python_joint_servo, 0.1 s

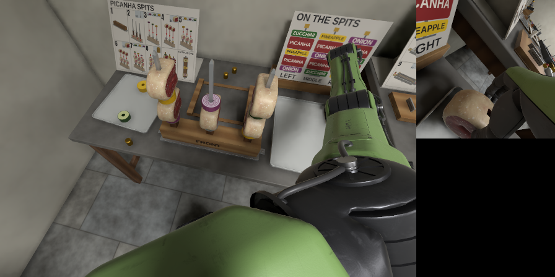R joints 38 52 34 -92 77, 341 -710 78, -19 12 -97, -53 -85 0, 51, tips 15 13 125, 21 80 125, 4 79 126, -12 79 122. Torso joints 637. Base. Camera 111 -27 655, 46 -20 -87, -40 -92 0
arm.servo_j([0.662, 0.909, 0.585, -1.603, 1.342])
arm.gripper.move(0.051)
arm.move_thumb(0.015, 0.013, 0.125)
arm.move_index(0.021, 0.080, 0.125)
arm.move_middle(0.004, 0.079, 0.126)
arm.move_ring(-0.012, 0.079, 0.122)
torso.move(0.637)
base.move(0.000, 0.000, 0.000)

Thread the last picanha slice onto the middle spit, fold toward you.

arm.servo_j([0.667, 0.910, 0.584, -1.609, 1.345])
arm.gripper.move(0.034)
arm.move_thumb(0.016, 0.025, 0.123)
arm.move_index(0.021, 0.072, 0.124)
arm.move_middle(0.004, 0.075, 0.124)
arm.move_ring(-0.012, 0.077, 0.122)
